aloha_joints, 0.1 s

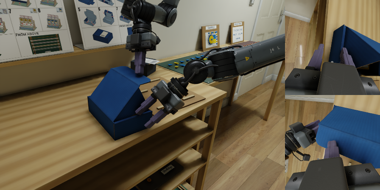R joints 14 10 -19 95 -64 -60 67, 497 -50 186, 34 37 -86, 41 -89 -22, 0. L joints 16 19 -48 76 -6 -30 66, 554 55 72, 63 -33 -70, -5 -92 39, 45. Torso joints 689. Base. Camera 913 476 423, -57 -69 -44, -78 62 3
[0.285, 0.325, -0.841, 1.323, -0.098, -0.524, 1.148, 0.48, 0.239, 0.178, -0.338, 1.659, -1.125, -1.041, 1.166, 0.00, 0.689, 0.000, 0.000, 0.000]

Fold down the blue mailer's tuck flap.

[0.284, 0.321, -0.853, 1.312, -0.090, -0.539, 1.137, 0.47, 0.228, 0.196, -0.372, 1.634, -1.037, -1.023, 1.112, 0.00, 0.688, 0.000, 0.000, 0.000]
